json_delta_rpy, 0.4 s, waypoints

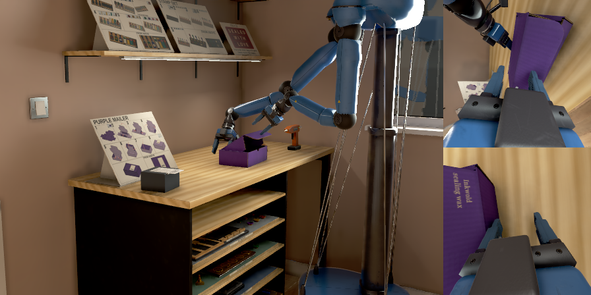R 659 -104 45, 19 54 -82, 94 -33 0, 70. L 462 -43 182, 70 -25 -67, -64 22 -74, 54. Base. Camera 279 2450 493, 14 -98 -16, -99 -15 1

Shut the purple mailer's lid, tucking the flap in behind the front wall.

{"right": {"position": {"x": 0.4, "y": -0.3, "z": -0.8}}, "left": {"position": {"x": 17.0, "y": -6.3, "z": -33.8}, "rotation": {"roll": 1.9, "pitch": 5.5, "yaw": 0.1}, "grip": 0.44}, "base": {"forward": 0.1, "left": 0.0, "turn_left": 0.0}}
